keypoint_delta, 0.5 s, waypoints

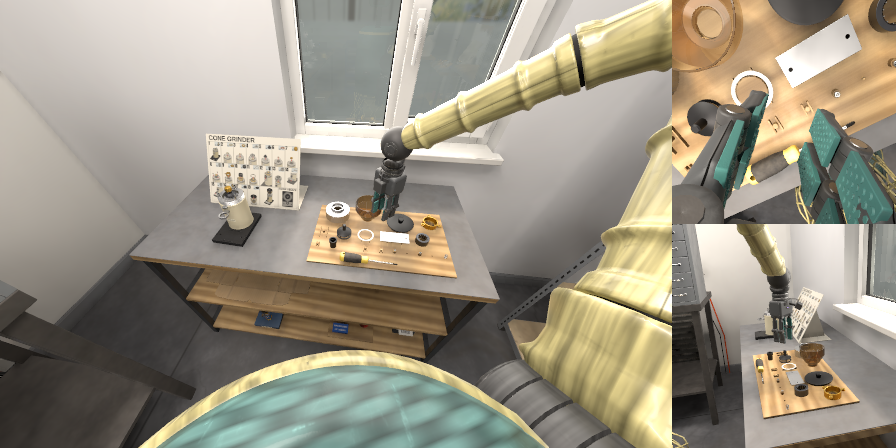R 158 494 569, -1 100 1, 58 1 -81, 37. Camera 666, 0 70 71, 100 0 0

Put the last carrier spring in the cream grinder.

R691532446513500512490500486
